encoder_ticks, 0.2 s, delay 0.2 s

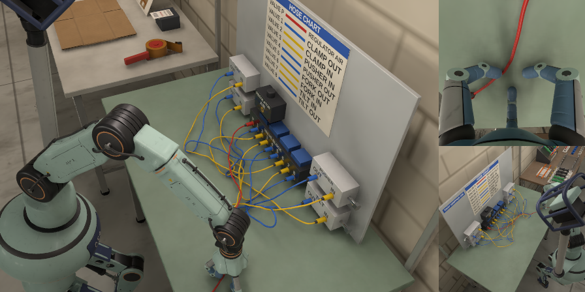R joints 23 34 90 5 48 -14, 481 -214 1, -1 0 -100, 98 -22 -1, 38, tips 0 -27 133, 24 14 133, -23 14 133. Torso joints 221. Base. Camera 447 -811 1105, 1 72 -70, 100 -2 0
2311,2435,3072,2107,2589,1893,38,0,-27,133,24,14,133,-23,14,133,221,0,0,2048

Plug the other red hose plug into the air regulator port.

2311,2433,3072,2107,2591,1894,39,0,-27,132,24,14,133,-23,14,133,221,0,0,2048
